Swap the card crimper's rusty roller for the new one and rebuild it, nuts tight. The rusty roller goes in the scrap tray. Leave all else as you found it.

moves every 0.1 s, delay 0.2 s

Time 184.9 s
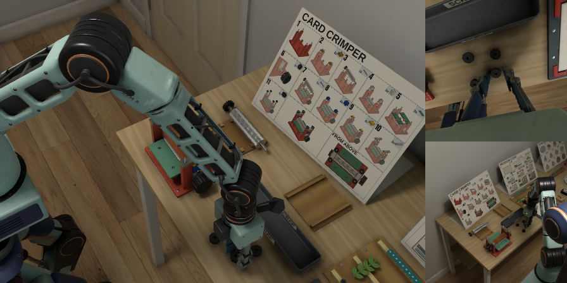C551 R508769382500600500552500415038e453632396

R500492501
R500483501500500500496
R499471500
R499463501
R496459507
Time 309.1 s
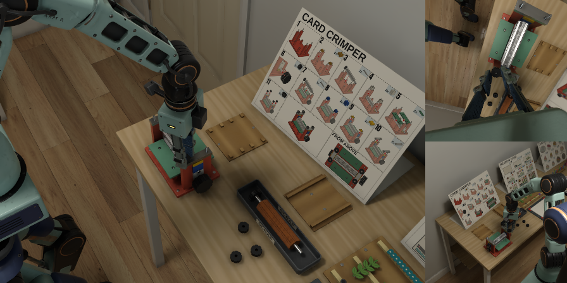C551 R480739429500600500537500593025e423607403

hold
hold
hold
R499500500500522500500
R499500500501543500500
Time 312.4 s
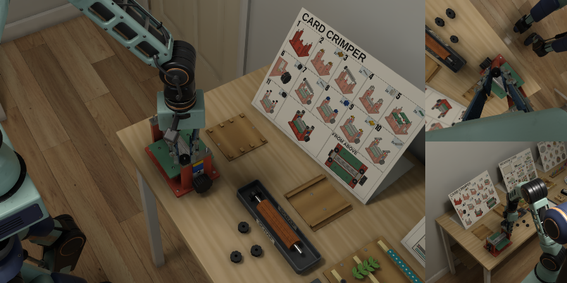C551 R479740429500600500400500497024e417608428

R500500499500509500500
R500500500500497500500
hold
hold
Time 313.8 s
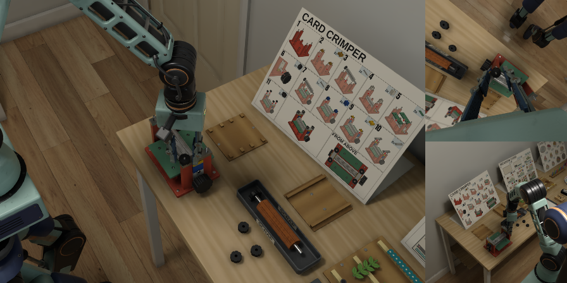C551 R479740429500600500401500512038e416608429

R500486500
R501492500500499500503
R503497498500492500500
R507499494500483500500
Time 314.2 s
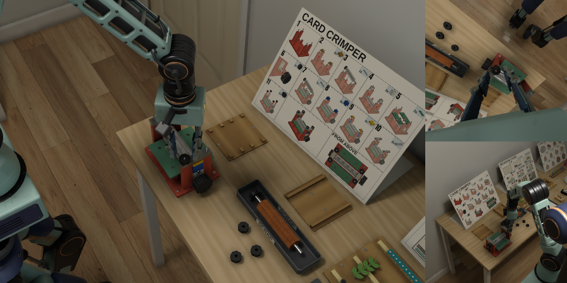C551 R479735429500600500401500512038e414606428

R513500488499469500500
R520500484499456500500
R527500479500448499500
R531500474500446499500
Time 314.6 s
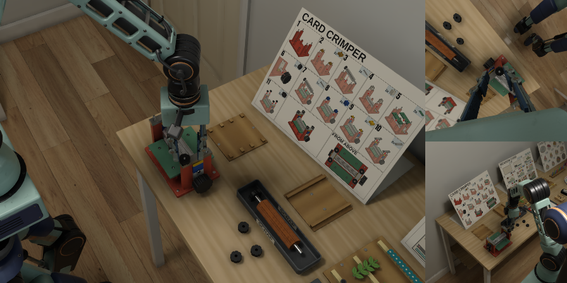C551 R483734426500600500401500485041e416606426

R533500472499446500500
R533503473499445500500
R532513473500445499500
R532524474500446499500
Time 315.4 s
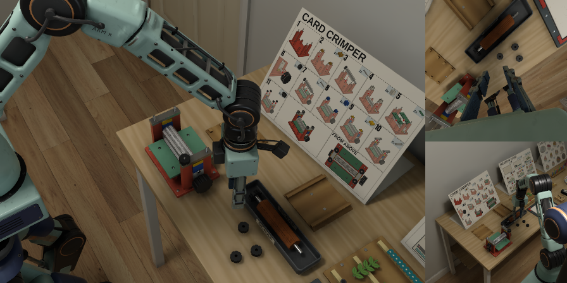C551 R509744404499600500521501402041e441619409

R503528498500491499500
R501520500
R500511500
R500505500
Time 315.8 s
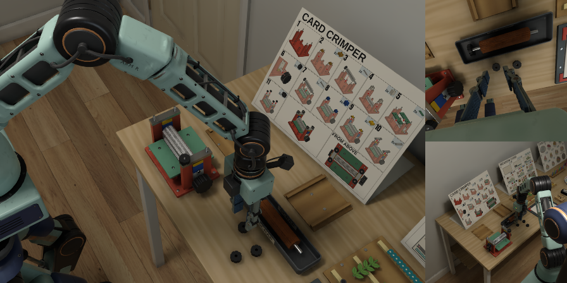C551 R513759401499600500554501416041e450628405

R500501500
hold
hold
R500504500
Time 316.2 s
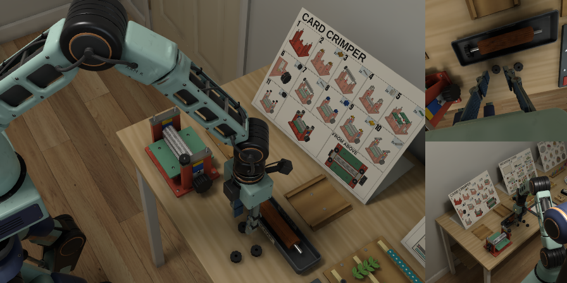C551 R513762401500600500554500416041e451629405

R500509500
R500514500
R500515499
R500512499
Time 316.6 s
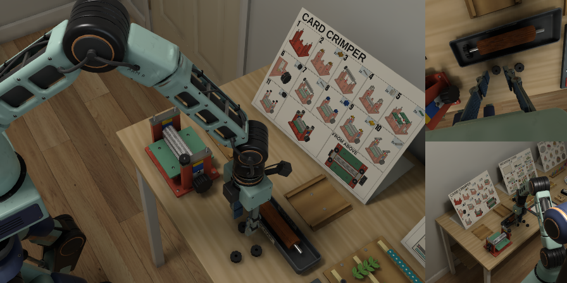C551 R513765401500600500553500415041e452630405

R500507500
hold
hold
R500500500500500500460
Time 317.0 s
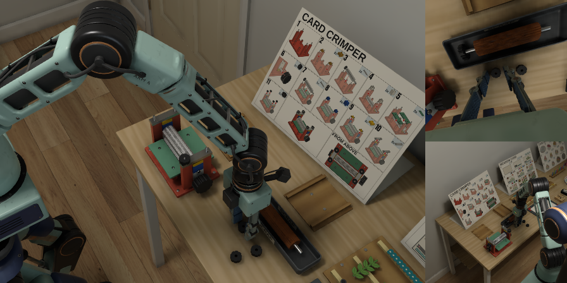C551 R513769401500600500553500415041e454633404

hold
hold
hold
hold
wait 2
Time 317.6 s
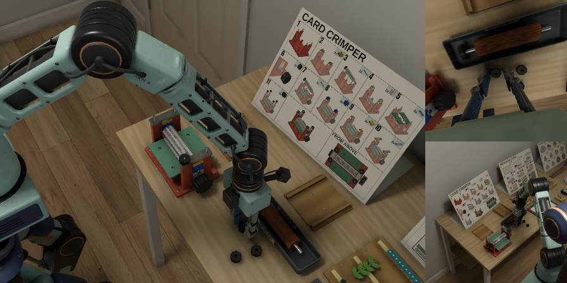C551 R513769401500600500553500415030e454633404

hold
hold
hold
R500491500
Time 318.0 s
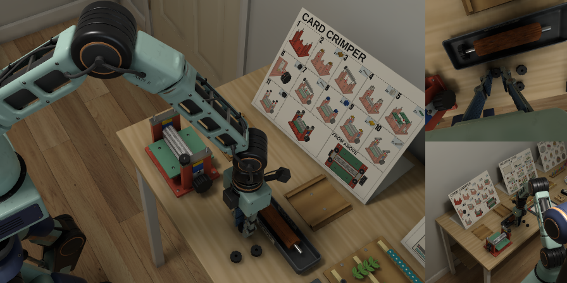C551 R513769401500600500553500415023e454633404

R500480500
R499470500
R499462501500499500500
R497459504500492500500
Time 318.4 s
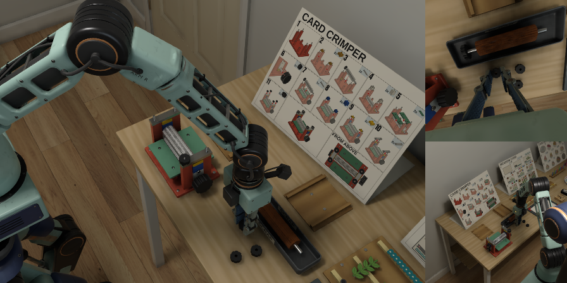C551 R513765401500600500553500415023e452631404

R494459508500482501500
R490459515500467501500
R485461523499454500500
R480470530499447500500
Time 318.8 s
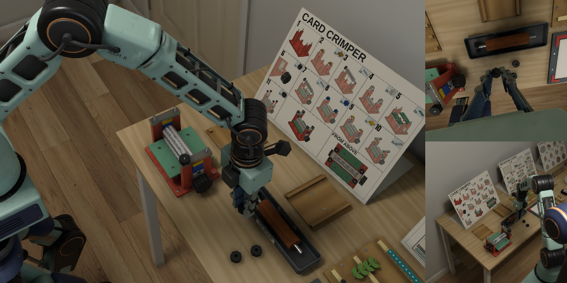C551 R512748403500600500564500423023e444621404

R477480535499445501500
R476491536500445501500
R476498536500445501500
R476501535500445500500
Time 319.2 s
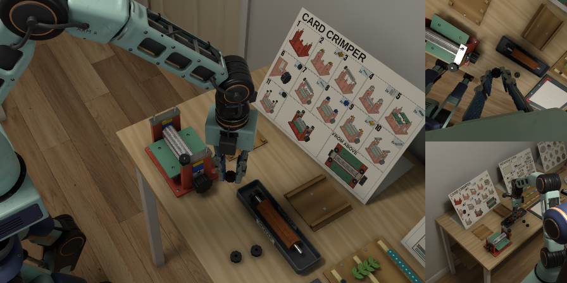C551 R504734415501600499600499490023e433612403

R477501535500445500500
R481500530500449500500
R486500522500455501500
R491502513500469501500
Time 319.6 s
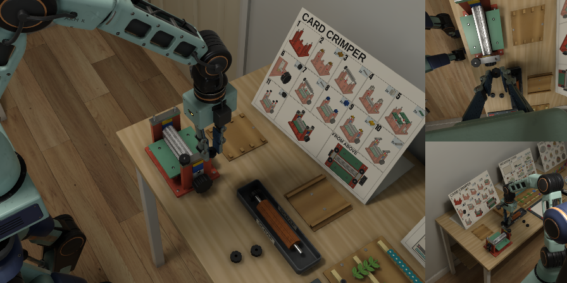C551 R493734431501600500573500568023e428610404

R495504507500483501500
R498503503501493500500
hold
hold
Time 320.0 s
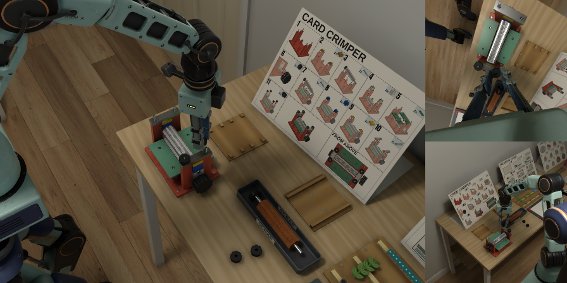C551 R489734438500600500533500594023e429610403

hold
hold
R502501499
R504501498
R505501498
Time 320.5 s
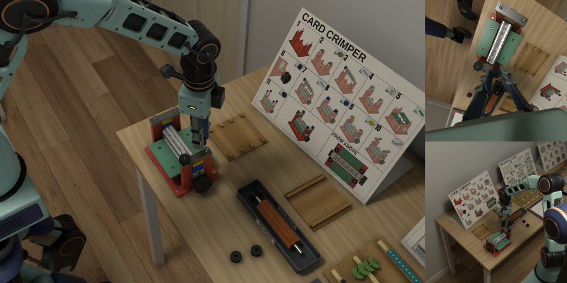C551 R489735438500600500531500595023e429610403

R505501497
R505502497
R505502498
R503504499
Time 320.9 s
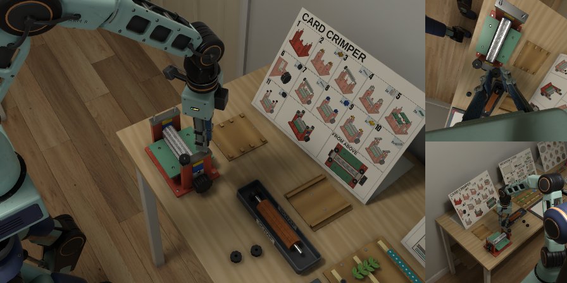C551 R491735437500600500531500595023e430611402

R500505500
R499505501
R500506500
R501506500
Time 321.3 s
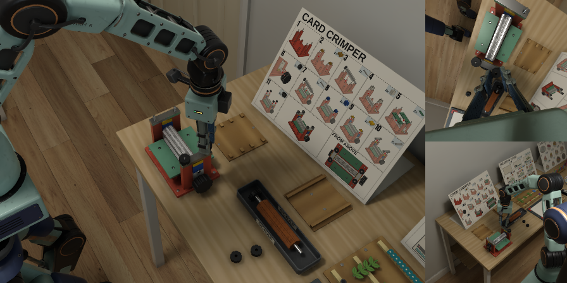C551 R492737436500600500531500595023e432612402

R500506500
R500504500
R500500500
hold
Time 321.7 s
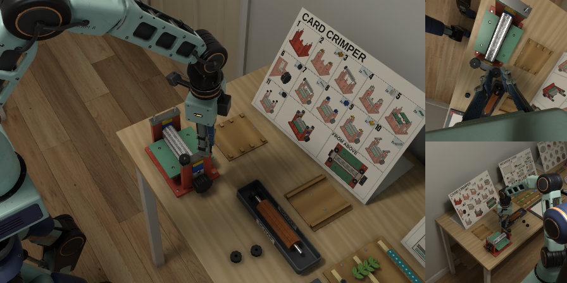C551 R492739436500600500532500595023e433613402

hold
hold
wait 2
R500500500500525500500
R500501500500550500500
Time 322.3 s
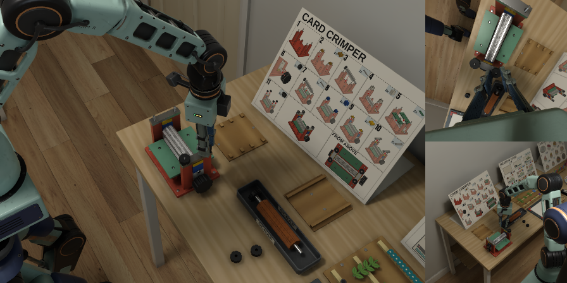C551 R492739436500600500532500595023e433613402

R500501500500558500500
R501501500500558500500
R501501500501558500500
R501501500501559500500
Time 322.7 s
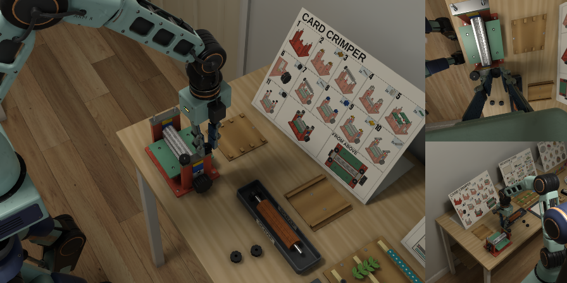C551 R492739436500600500586500552023e431612407

R501501501501559500500
R501501501501559500500
R501501501501558500500
R501501501501559500500
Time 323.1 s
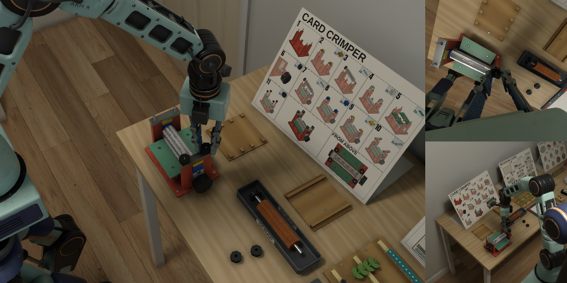C551 R492739436500600500594500466023e429611414

R501501501501558500500
R502501501501560500500
R502501501501559500500
R502501500501558500500
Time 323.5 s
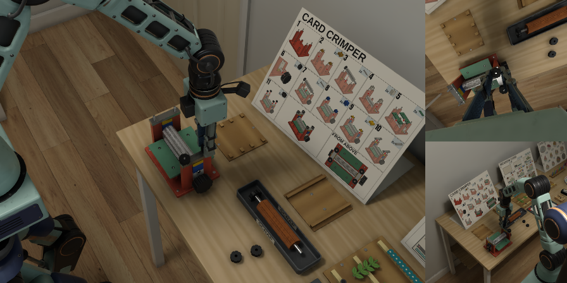C551 R492739436500600499531499405023e427611420

R502501500501559500500
R501501500501558500500
R501501500501560499500
R501501500501559499500
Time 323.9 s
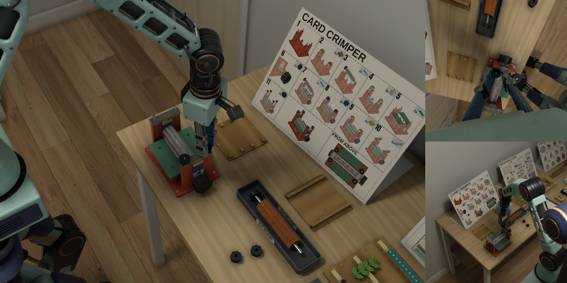C551 R492739436499600499445499416023e426612427

R501501500501558499500
R501501500501557499500
R501501500501558499500
R501501500500555500500
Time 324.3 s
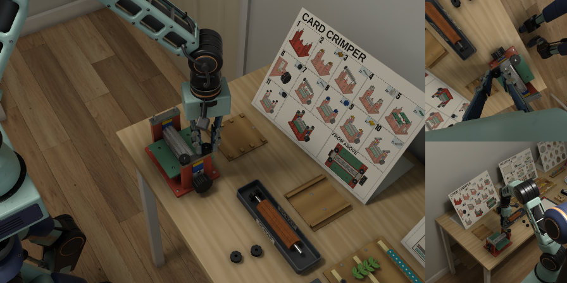C551 R492739436499600500400499491023e424613433

R501501500500533500500
hold
hold
hold
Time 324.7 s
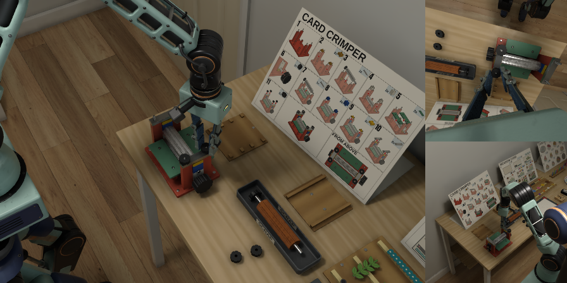C551 R492739436500600500415500552023e423615439

R500501500500500499510
R500501500500500499509
R500501500
hold
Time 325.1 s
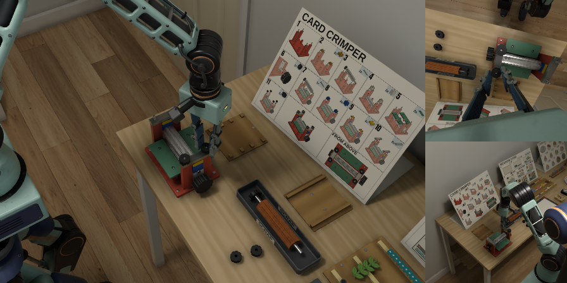C551 R492740436500600500415500552030e422615440

R500500500500486500500
R500500500500463500500
R500500500499447500500
R500499500499441500500
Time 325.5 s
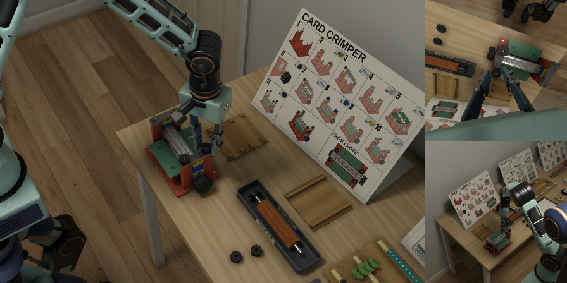C551 R492740436500600500407500538033e423615439

R500499500500441500500
R500500500500441500500
R500500500500443500500
R500500500500441500500
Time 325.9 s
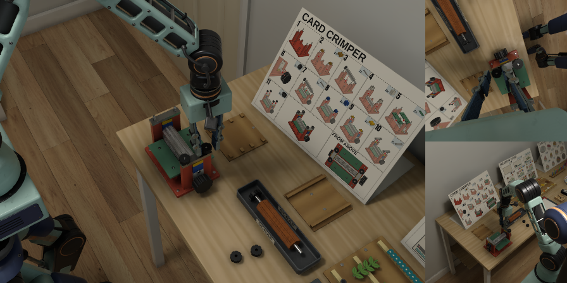C551 R492740436500600500412500452033e424613431

R500499499500442499500
R500500500500441499500
R500500500499442500500
R500500500499443500500
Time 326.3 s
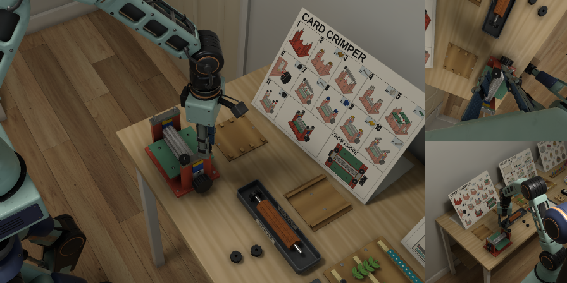C551 R492739436500600500483500401033e426611424

R500500500500441500500
R500500499500442500500
R500500500499441500500
R500500500499442500500
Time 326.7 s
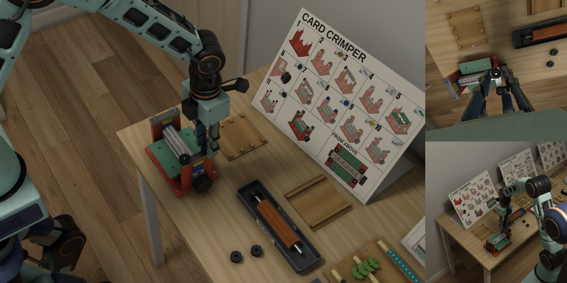C551 R492740436500600500566500425033e428611418

R500500500500442500500
R500500500500443500500
R500500500500441500500
R500500500500441499500
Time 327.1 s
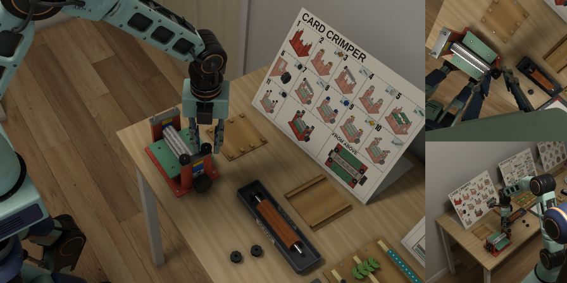C551 R492739436500600500600500504033e430611412

R500500499500441499500
R500500500499441500500
R500500500499441500500
R500500500500443500500
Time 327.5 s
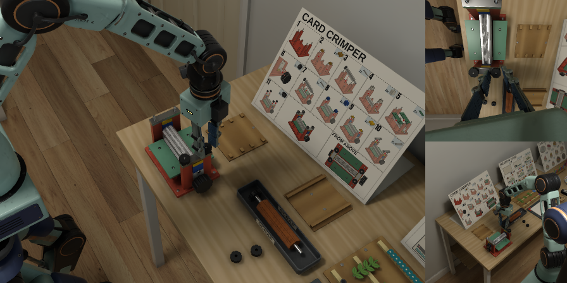C551 R492739436500600500558500581033e432612405

R500500499500455500467
R500500500500479500500
R500501500500494500500
hold
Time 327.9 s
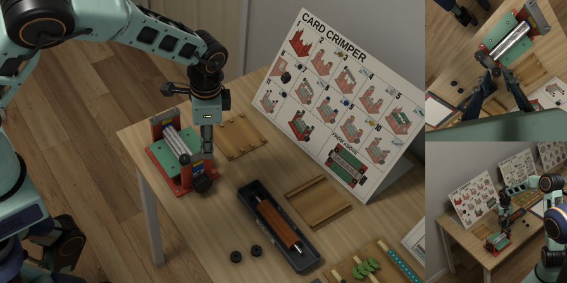C551 R492739436500600500489500599029e434614399

R500500499
hold
R500500499500514500500
R500500499500538500500
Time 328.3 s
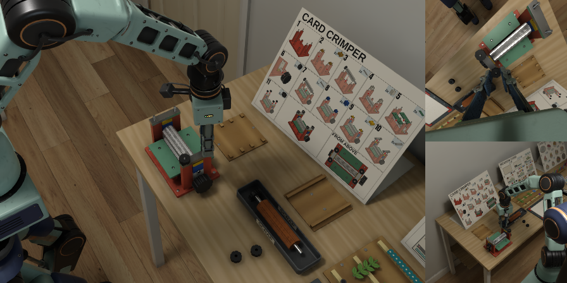C551 R492739436500600500487500599024e434614399

R500500500500554500500
R500500500501559500500
R500500500501559500500
R500500500501559500500
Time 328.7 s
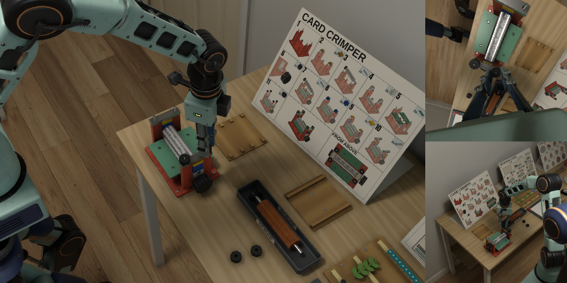C551 R492739436500600500545500589024e433613403

R500500501501559500500
R500500501501558500500
R501500501501559500500
R501500501501558500500
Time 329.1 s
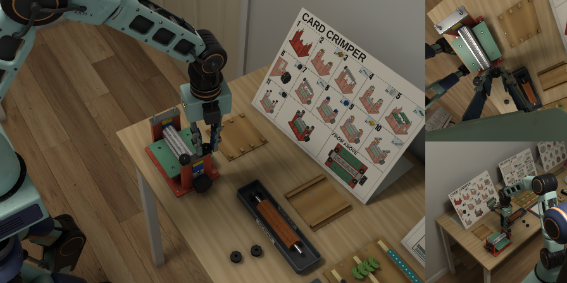C551 R492739436499600500598501520024e431612409

R501500501501558500500
R501500501500559500500
R502500501500558500500
R502500501501558500500
